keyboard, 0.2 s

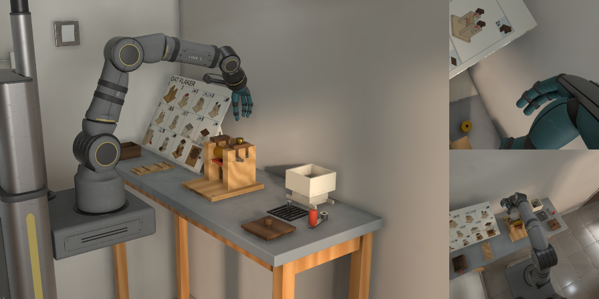R 50 407 1778, 0 100 0, 52 0 86, 41, tips 12 13 104, 20 66 105, 5 66 105. Base. Camera 610, 0 28 96, 100 1 0

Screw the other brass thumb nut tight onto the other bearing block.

> d1 w9 q8
